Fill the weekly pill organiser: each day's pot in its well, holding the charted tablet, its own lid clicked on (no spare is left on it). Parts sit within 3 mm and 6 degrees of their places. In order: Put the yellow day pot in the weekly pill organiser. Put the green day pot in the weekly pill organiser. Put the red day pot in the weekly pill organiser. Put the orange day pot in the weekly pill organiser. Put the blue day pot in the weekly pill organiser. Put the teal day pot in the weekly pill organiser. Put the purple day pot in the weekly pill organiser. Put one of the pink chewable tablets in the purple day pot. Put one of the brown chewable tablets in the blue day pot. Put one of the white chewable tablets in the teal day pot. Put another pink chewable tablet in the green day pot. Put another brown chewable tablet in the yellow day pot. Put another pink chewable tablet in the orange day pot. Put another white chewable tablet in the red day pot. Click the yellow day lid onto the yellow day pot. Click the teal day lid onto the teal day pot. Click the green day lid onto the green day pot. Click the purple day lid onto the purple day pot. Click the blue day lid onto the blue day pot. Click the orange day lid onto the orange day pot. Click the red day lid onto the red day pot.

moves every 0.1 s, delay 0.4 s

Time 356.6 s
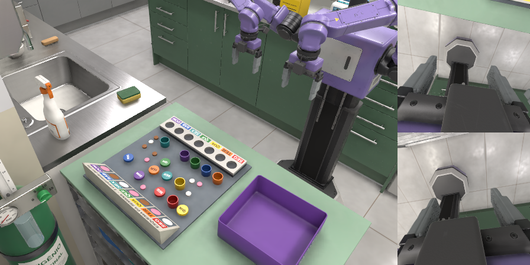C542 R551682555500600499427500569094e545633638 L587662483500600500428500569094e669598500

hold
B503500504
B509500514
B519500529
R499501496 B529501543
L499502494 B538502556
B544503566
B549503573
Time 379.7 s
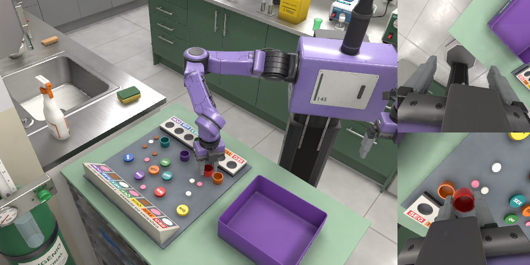C542 R514718447500600499405499470037e501662530 L627662408500600500402500518094e686598467

R517506514
R509505507
hold
hold
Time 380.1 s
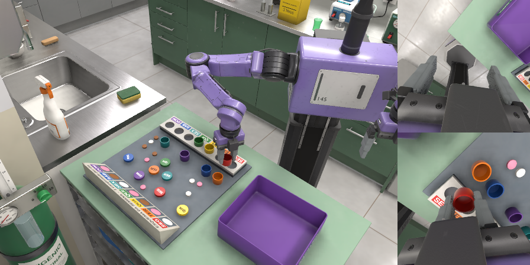C542 R531719459500600499405499470037e503671538 L627662408500600500402500518094e686598467

hold
hold
R500506500
R500512500
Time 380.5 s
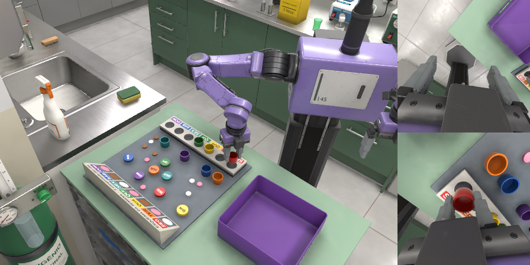C542 R535720462500600500405500470037e504673540 L627662408500600500402500518094e686598467

R500517500
R500517500
R500515500
R500513501
R500510500
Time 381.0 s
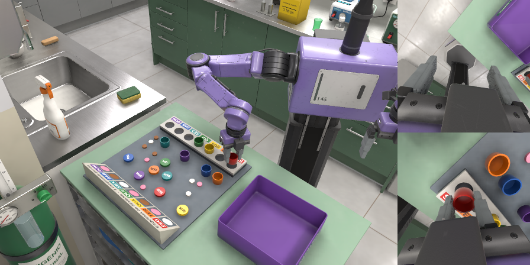C542 R535722462500600500405500470037e504673540 L627662408500600500402500518094e686598467

R500508500
R500505500
hold
hold
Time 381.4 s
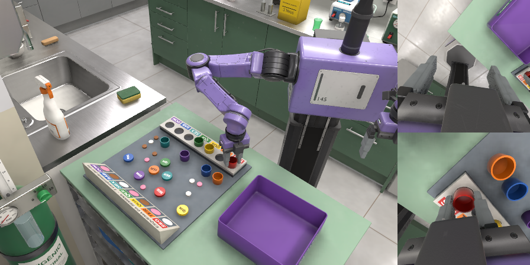C542 R535727463500600500405500470037e504674540 L627662408500600500402500518094e686598467

hold
R500501500500500500517
hold
hold
hold
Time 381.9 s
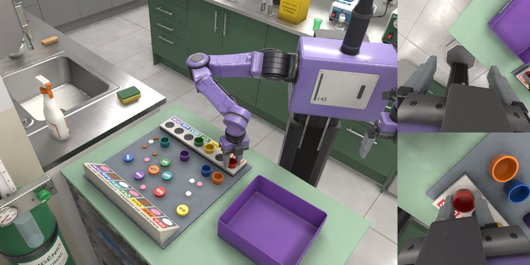C542 R535729462500600500405500470037e504674540 L627662408500600500402500518094e686598467

R500492500
R500479500
R493468492
R482465479
R470474465500500500494
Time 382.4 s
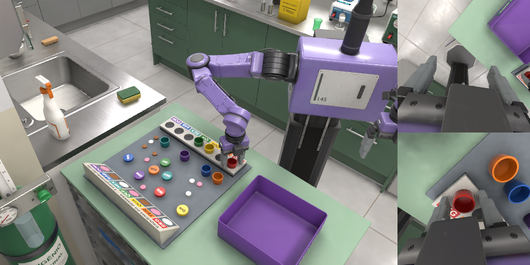C542 R535729462500600500405500470054e504674540 L627662408500600500402500518094e686598467

R463490457
R465506461
R475519472
R486521485
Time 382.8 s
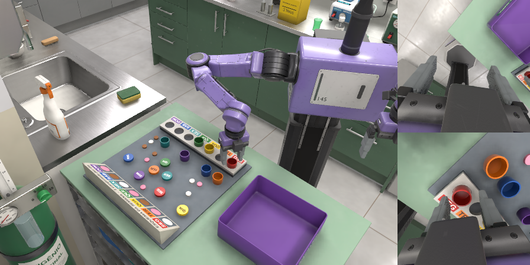C542 R533722461500600500405500470054e503672539 L627662408500600500402500518094e686598467

R494516494
hold
hold
hold
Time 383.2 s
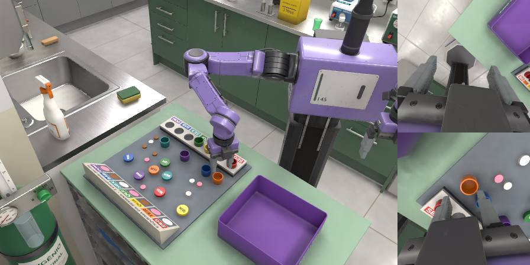C542 R523721449501600501405501470048e501663530 L627662408500600500402500518094e686598467

hold
hold
R500509501
R500517501
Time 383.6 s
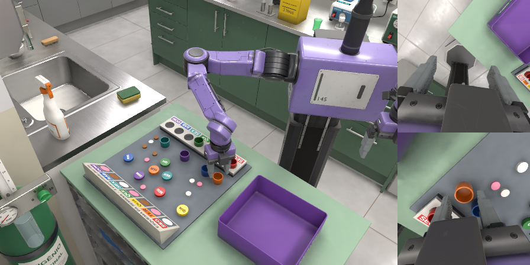C542 R521725447500600500405500470048e501661528 L627662408500600500402500518094e686598467

R500522501
R500521501
R500515501
R500508501500500501500
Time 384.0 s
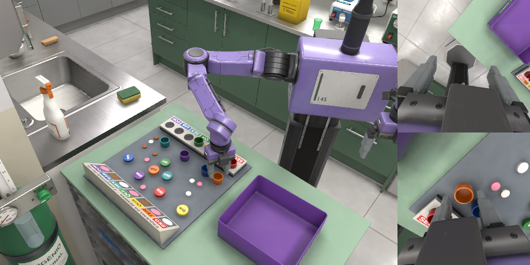C542 R521726447500600500405500470048e501662528 L627662408500600500402500518094e686598467

hold
R500500500500500500485
R500500500500500500500
hold
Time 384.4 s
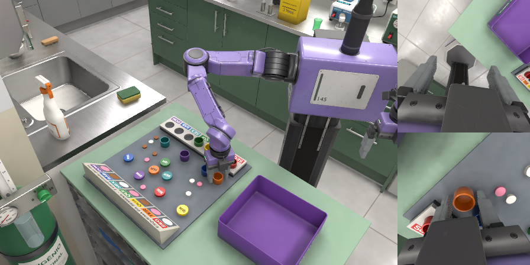C542 R521732448500600500405500470048e501661528 L627662408500600500402500518094e686598467

hold
R500498500
R500489500
R501478501
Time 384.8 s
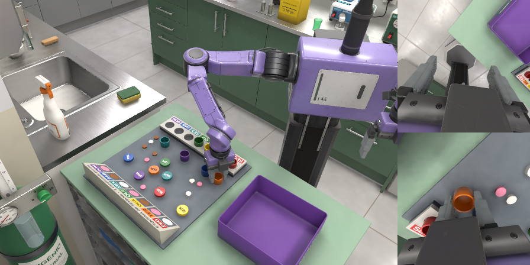C542 R521732448500600500405500470037e501661527 L627662408500600500402500518094e686598467

R502465508
R504459519
R506466536
R507478549
R507491555
R506498552
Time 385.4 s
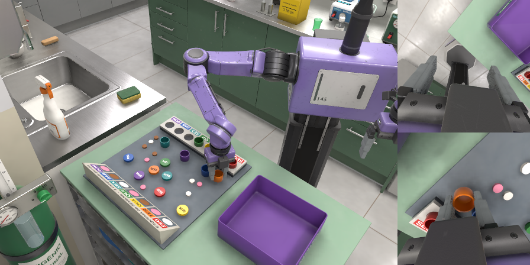C542 R521727448500600500405500470037e501662529 L627662408500600500402500518094e686598467

R505503541
R504507529
R503506517
hold
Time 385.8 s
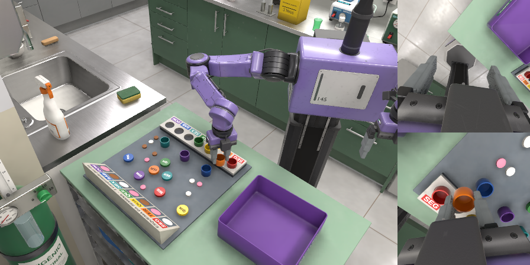C542 R523719460500600499405500470037e504675542 L627662408500600500402500518094e686598467

R501502503
hold
hold
hold
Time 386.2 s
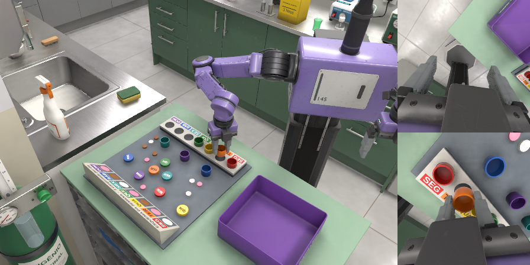C542 R525720471500600500405500470037e510682552 L627662408500600500402500518094e686598467

R500507501
R500513501
R500517501e505511503
R500517501
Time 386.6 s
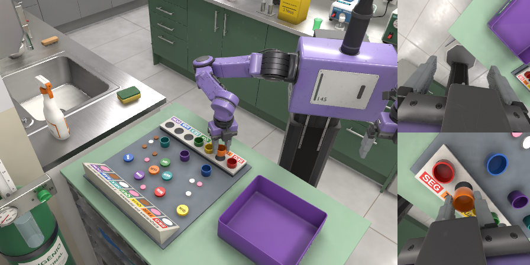C542 R525720472500600500405500470037e510683552 L627662408500600500402500518094e686598467

R500515501
R500513500
R500510500
R500508500
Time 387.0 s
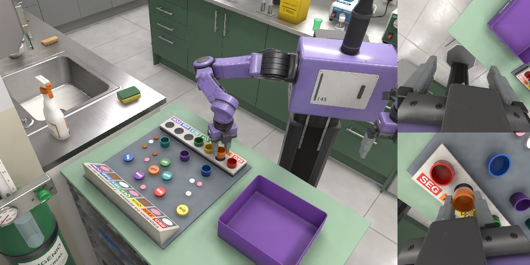C542 R525724472500600500405500470037e511684553 L627662408500600500402500518094e686598467

R500505500
hold
hold
hold
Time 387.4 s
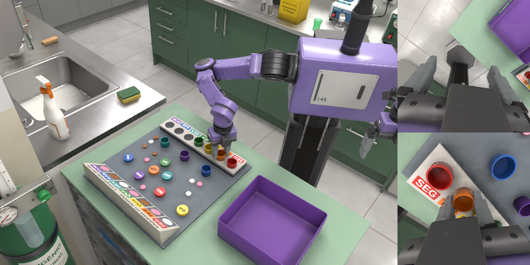C542 R525728472500600500405500470037e512686554 L627662408500600500402500518094e686598467

R500500500500500500517
hold
hold
hold
R500498500
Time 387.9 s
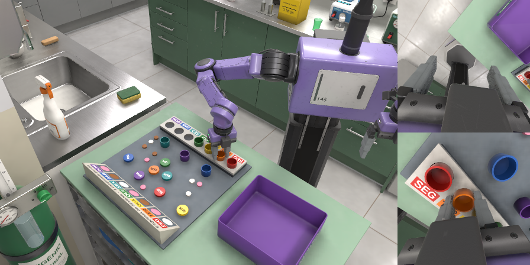C542 R525729472500600500405500470037e513687554 L627662408500600500402500518094e686598467

R500486500
R498474498
R488466486
R476468472500500500494
R465482460
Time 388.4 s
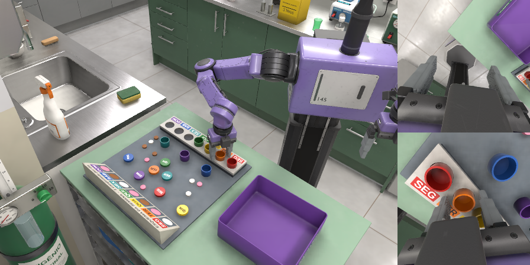C542 R525729472500600500405500470054e513687554 L627662408500600500402500518094e686598467

R462498456
R470513466e488483473
R480521479e494492484
R490518491e499501494
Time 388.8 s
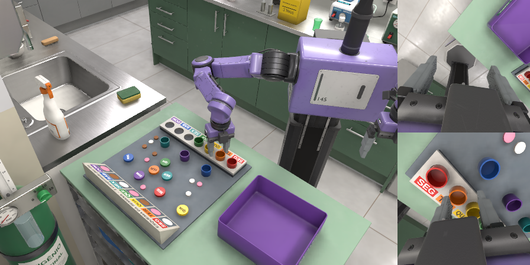C542 R521720468500600500405500470048e509682550 L627662408500600500402500518094e686598467

R496512497
hold
hold
hold
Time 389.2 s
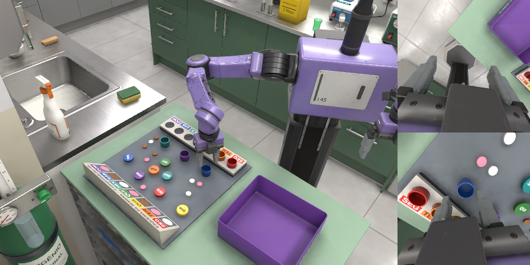C542 R512723457500600501405500470048e504675541 L627662408500600500402500518094e686598467

hold
R501509500
R501517501
R501522501
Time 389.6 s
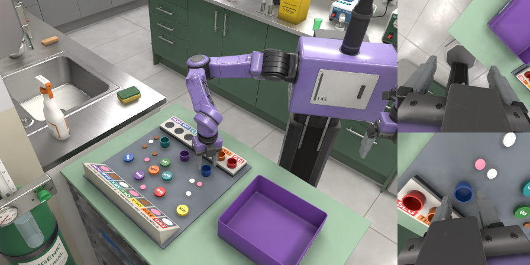C542 R511725457500600500405500470048e504675540 L627662408500600500402500518094e686598467

R500521500
R500515500
hold
hold
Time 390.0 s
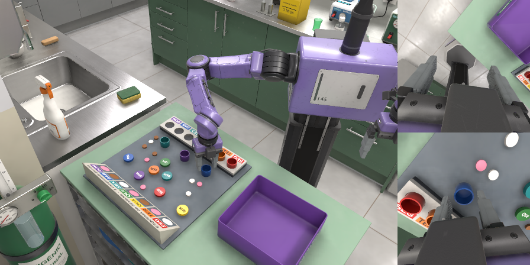C542 R511727457500600500405500470048e504675540 L627662408500600500402500518094e686598467

R501501500500500500485
hold
R500500500
hold
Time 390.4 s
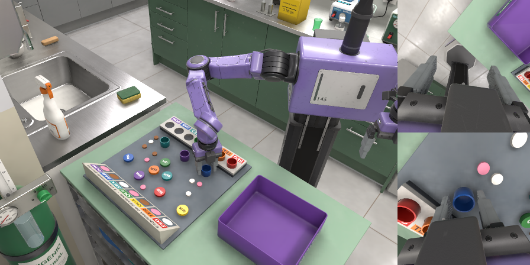C542 R511732457500600500405500470048e504676540 L627662408500600500402500518094e686598467

R500497500
R500481500
R499465502
R493458515
R485462531
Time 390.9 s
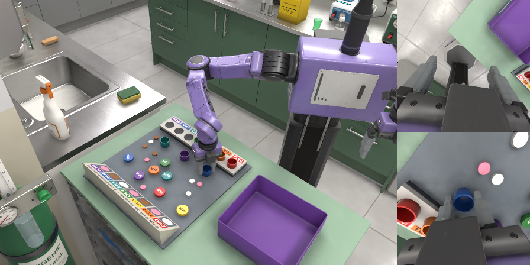C542 R511732457500600500405500470037e504676540 L627662408500600500402500518094e686598467

R475475549
R468486561e529534546
R463495569e535534549
R462499572e538527549
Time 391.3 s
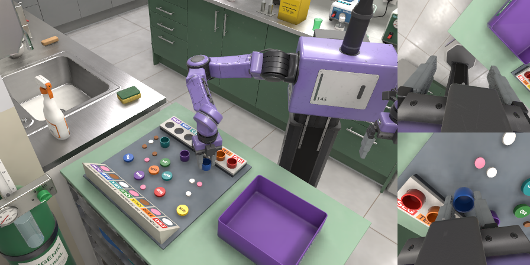C542 R511723459500600500405500470037e505676541 L627662408500600500402500518094e686598467

R462500573e537511549
R463500572e534497547
R465500569e531486545
R468501563e528486537
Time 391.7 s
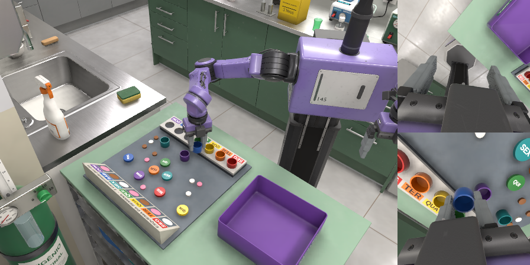C542 R501718476500600499405500470037e512686554 L627662408500600500402500518094e686598467

R474504550e523492527
R482507535e517497517
R489506520e510499509
R495504510
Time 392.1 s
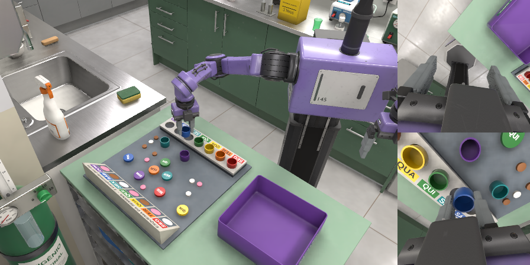C542 R490718497500600500405500470037e523688569 L627662408500600500402500518094e686598467

hold
hold
hold
hold
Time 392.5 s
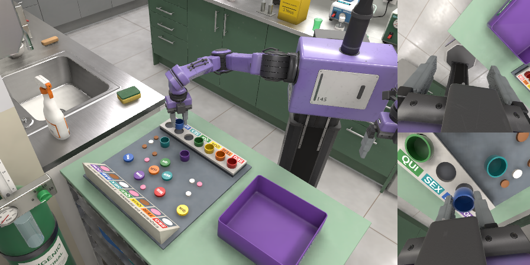C542 R484720508500600500405500470037e529686576 L627662408500600500402500518094e686598467

R500507500
R500513501
R500517501
R500517501e504506501
R501515500e502501501
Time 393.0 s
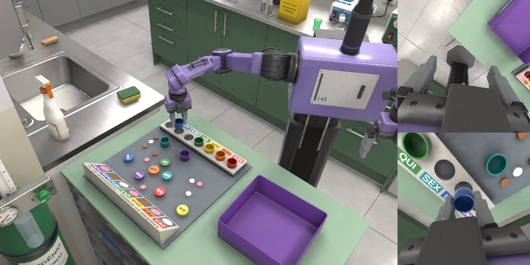C542 R484720509500600500405500470037e530686576 L627662408500600500402500518094e686598467

R501513500e502498503
R500510500
R500508500
hold
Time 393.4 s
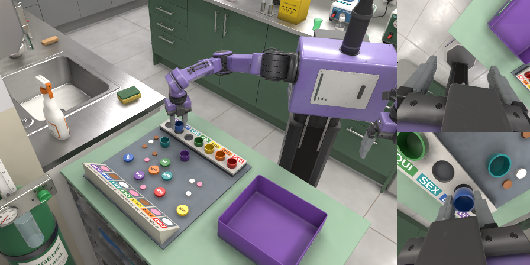C542 R484724509500600500405500470037e531688576 L627662408500600500402500518094e686598467

hold
hold
hold
R500500500500500500517
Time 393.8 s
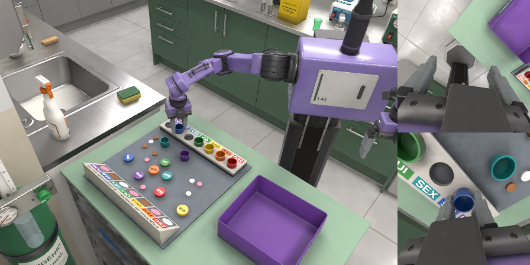C542 R484728509500600500405500470037e531688577 L627662408500600500402500518094e686598467

hold
hold
hold
R501498500
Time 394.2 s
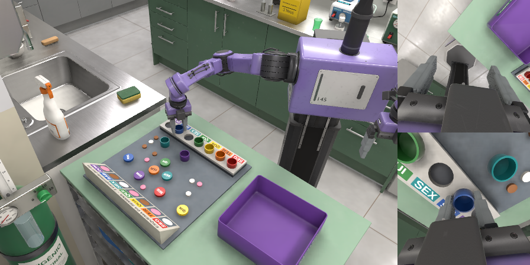C542 R484729509500600500405500470037e532688577 L627662408500600500402500518094e686598467

R501487500
R499476498
R488472487
R477477474500500499494e467482478
R467487462e460487466
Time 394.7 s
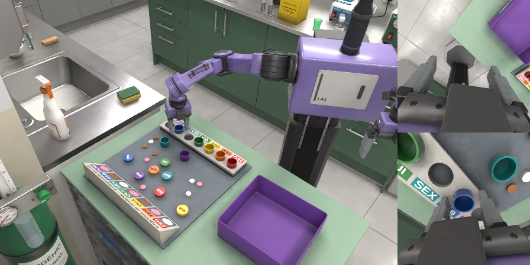C542 R484729509500600500405500470054e532688577 L627662408500600500402500518094e686598467

R463498458
R469508465
R478514477500500501500
R489512488
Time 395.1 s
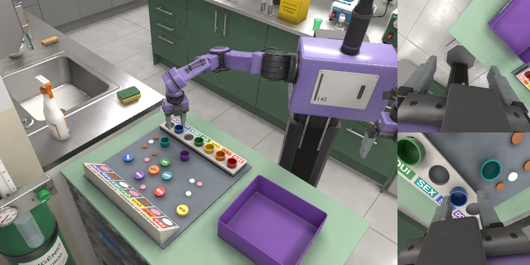C542 R480721505500600500405500470048e527683575 L627662408500600500402500518094e686598467

hold
hold
R500501499
hold
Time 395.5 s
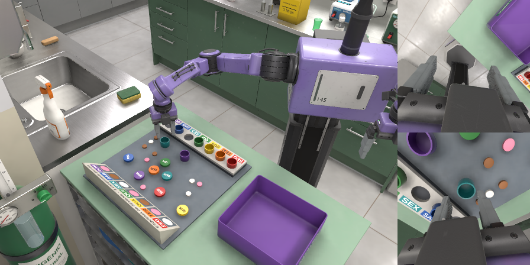C542 R471723495501600501405501470048e517681564 L627662408500600500402500518094e686598467

hold
R501509501
R501518501
R501523501
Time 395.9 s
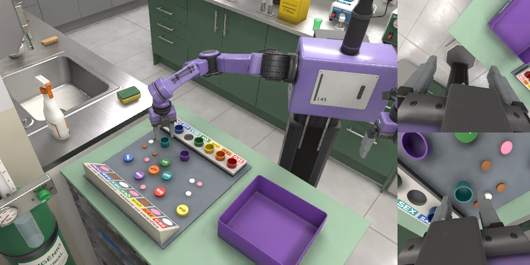C542 R470724494500600500405500470048e516681563 L627662408500600500402500518094e686598467

R500522501
R500515501
hold
hold
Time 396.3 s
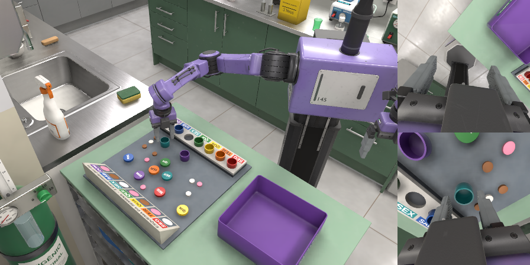C542 R471727494500600500405500470048e516682563 L627662408500600500402500518094e686598467

R500500500500500500485
R500500500
hold
hold
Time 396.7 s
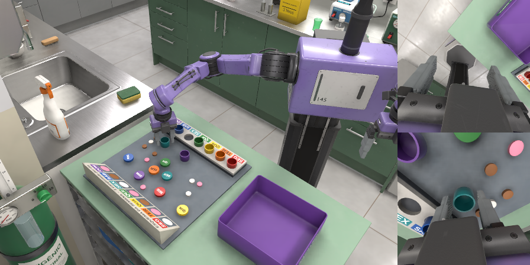C542 R471732494500600500405500470048e517683564 L627662408500600500402500518094e686598467

R500498500
R500490500e500500500
R502478500e499497500
R509465501
R519459504
R535466507
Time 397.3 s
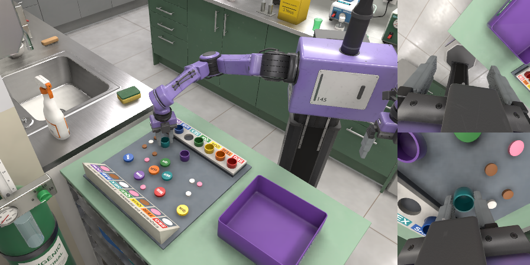C542 R471732494500600501405500470037e517683564 L627662408500600500402500518094e686598467

R548478511
R554490512
R551498512e523502525
R541504509
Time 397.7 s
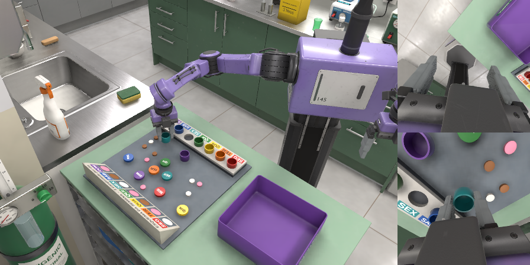C542 R472724495500600500405500470037e517682564 L627662408500600500402500518094e686598467

R529507507
R517507504
hold
hold
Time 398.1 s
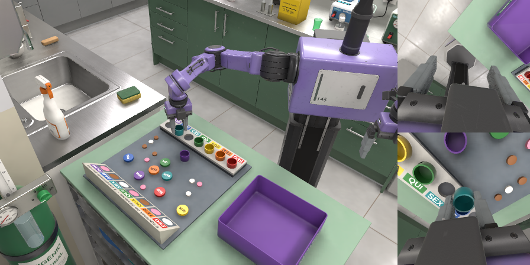C542 R487718498499600500405499470037e522680572 L627662408500600500402500518094e686598467

hold
hold
R500506500
R500512501
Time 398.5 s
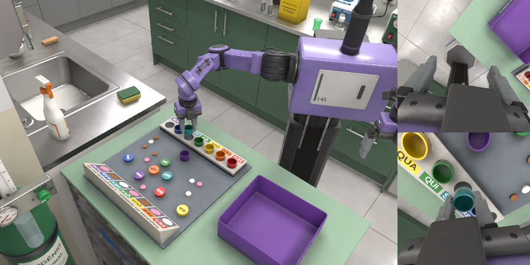C542 R494720499500600500405500470037e526681575 L627662408500600500402500518094e686598467

R500517501
R500517501
R500515500
R500512500
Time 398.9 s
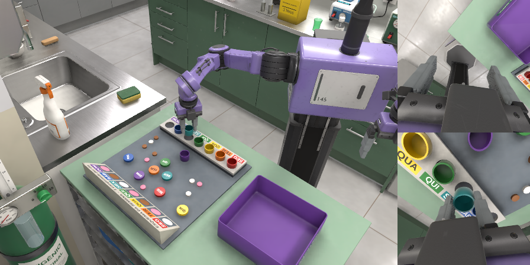C542 R494721500500600501405500470037e526681575 L627662408500600500402500518094e686598467

R500510500
R500508500
hold
hold
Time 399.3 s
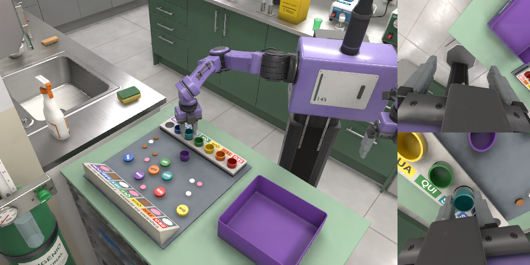C542 R494726500500600500405500470037e528684575 L627662408500600500402500518094e686598467

hold
hold
R501500500499500500517
hold
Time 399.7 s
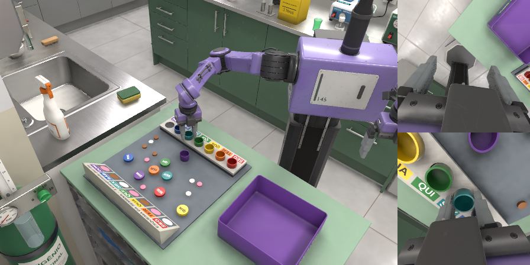C542 R494729500500600500405500470037e528685575 L627662408500600500402500518094e686598467

hold
R500500500
R500493499
R499481497e493492497
R498474484e481486488
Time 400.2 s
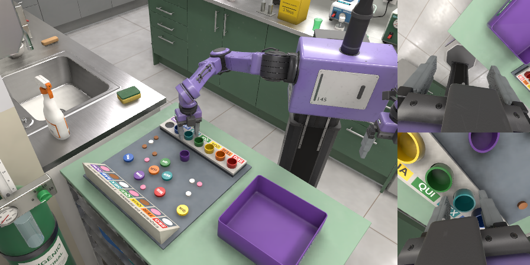C542 R494729500500600500405500470054e528685575 L627662408500600500402500518094e686598467

R495474464e467481475
R493483447501500500494e456479459
R492492437
R493503442
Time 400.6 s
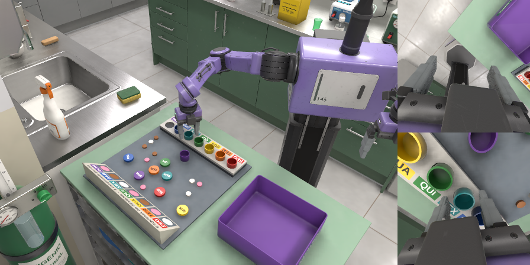C542 R494726499500600500405500470054e528685575 L627662408500600500402500518094e686598467

R494511457
R497514474499500501500
R498511488
hold
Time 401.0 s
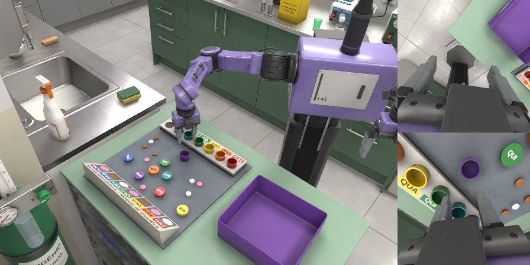C542 R492721484501600501405501470048e517679566 L627662408500600500402500518094e686598467

hold
hold
hold
hold
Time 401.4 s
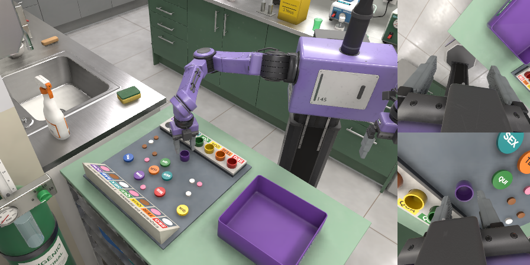C542 R491724476500600500405500470048e511676557 L627662408500600500402500518094e686598467

R501509500
R501517500
R501522501
R500521501
R500515501
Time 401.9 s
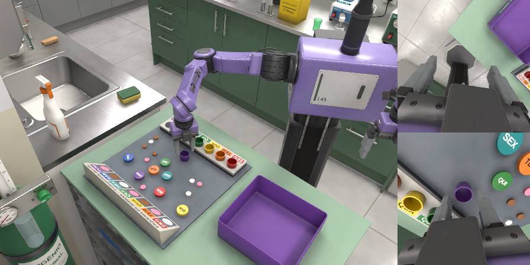C542 R491725475500600500405500470048e511676557 L627662408500600500402500518094e686598467

hold
hold
R500500500500500500485
hold
